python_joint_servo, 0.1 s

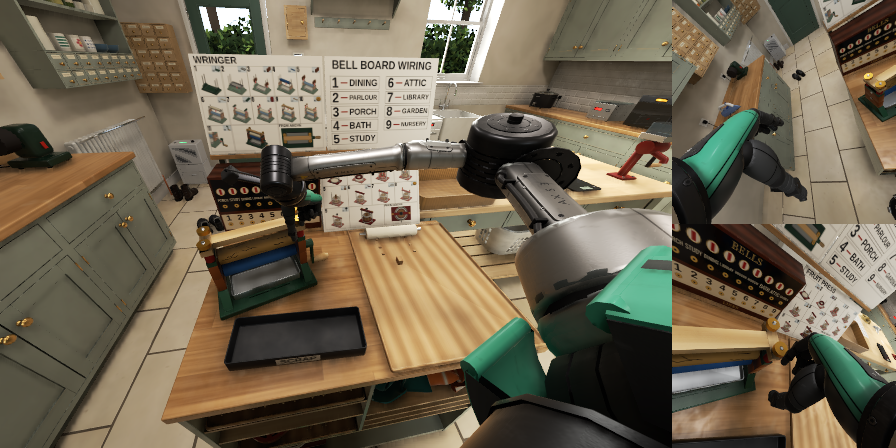R joints 104 43 -104 106 -119 91 -76, 519 -184 235, 1 0 -100, 76 -66 1, 29, tips 15 14 124, 16 74 126, 6 44 75, -10 40 66, -21 39 60. L joints 7 120 24 105 113 -74 26, 418 338 506, 0 0 -100, -100 0 0, 96, tips 15 12 123, 21 -106 124, 4 -106 125, -13 -107 122, -28 -104 102. Torso joints 361. Base. Head -29 35. Camera 87 -42 575, 70 -40 -59, -49 -87 1
right.servo_j([1.815, 0.751, -1.811, 1.847, -2.078, 1.587, -1.318])
right.gripper.move(0.029)
right.move_thumb(0.015, 0.014, 0.124)
right.move_index(0.016, 0.074, 0.126)
right.move_middle(0.006, 0.044, 0.075)
right.move_ring(-0.010, 0.040, 0.066)
right.move_little(-0.021, 0.039, 0.060)
left.servo_j([0.125, 2.096, 0.426, 1.828, 1.969, -1.296, 0.451])
left.gripper.move(0.096)
left.move_thumb(0.015, 0.012, 0.123)
left.move_index(0.021, -0.106, 0.124)
left.move_middle(0.004, -0.106, 0.125)
left.move_ring(-0.013, -0.107, 0.122)
left.move_little(-0.028, -0.104, 0.102)
torso.move(0.361)
base.move(0.000, 0.000, 0.000)
head.move(-0.512, 0.609)

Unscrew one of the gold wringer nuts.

right.servo_j([1.811, 0.758, -1.813, 1.804, -2.080, 1.565, -1.358])
right.gripper.move(0.030)
right.move_thumb(0.015, 0.015, 0.124)
right.move_index(0.015, 0.078, 0.126)
left.servo_j([0.124, 2.092, 0.423, 1.824, 1.967, -1.295, 0.446])
